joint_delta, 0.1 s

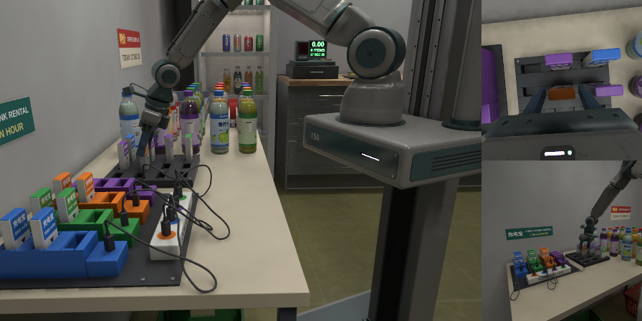R joints 56 53 27 97 -48 19 23, 562 -352 77, 33 -13 -94, -37 -93 0, 64. Torso joints 591. Base. Camera 707 685 357, -38 -87 -30, -92 40 0

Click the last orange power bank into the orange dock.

B500500500
